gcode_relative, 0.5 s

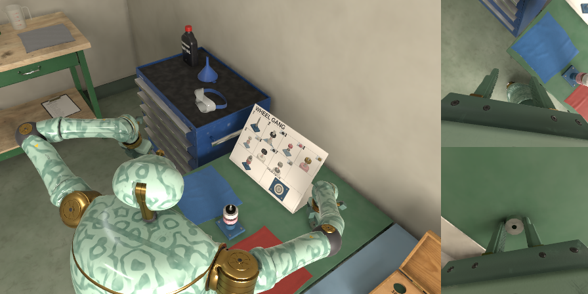R 582 -374 835, 1 1 -100, -79 -61 -1, 33. L 407 280 1100, 33 -1 -94, 0 -100 1, 60. Base. Camera -341 -386 2050, 66 31 -68, 42 -91 0

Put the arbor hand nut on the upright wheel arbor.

T1 G91 G1 X-18.0 Y28.7 Z45.5 A-0.1 B-0.1 C9.2 S19.9
